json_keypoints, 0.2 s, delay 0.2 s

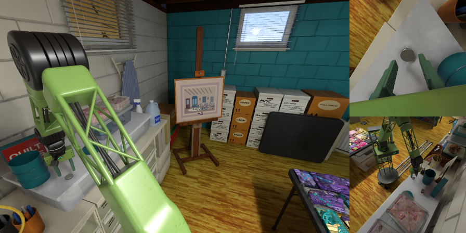R 810 138 1101, 0 0 -100, 10 100 0, 50. Camera 5 130 1698, 65 -63 -43, -70 -72 0
{"arm": {"points": [809.4, 137.7, 1221.2, 806.6, 102.9, 1101.2, 813.3, 172.7, 1101.3]}}

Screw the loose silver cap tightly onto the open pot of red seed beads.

{"arm": {"points": [809.5, 138.1, 1186.4, 806.4, 103.3, 1066.3, 813.2, 173.1, 1066.4]}}
